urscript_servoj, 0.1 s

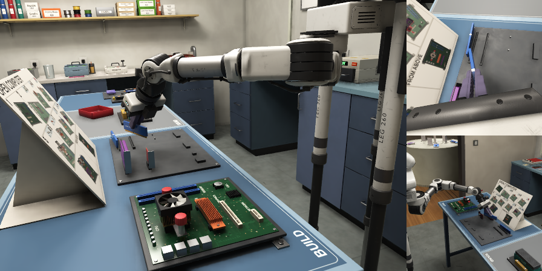R joints -58 98 91 104 71 48 19, 808 -81 99, 33 -57 -75, -87 -50 -1, 5. Torso joints 640. Base. Camera 805 847 335, -21 -93 -30, -97 23 -5
servoj([-1.0074, 1.7022, 1.5841, 1.8221, 1.2388, 0.8302, 0.3280])
rq_move(243)
set_torso([0.640])
set_base([0.000, 0.000, 0.0000])

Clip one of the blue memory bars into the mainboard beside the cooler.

servoj([-1.1668, 1.7908, 1.5956, 1.9296, 1.3081, 0.7538, 0.1078])
rq_move(255)
set_base([0.000, 0.000, -0.0001])
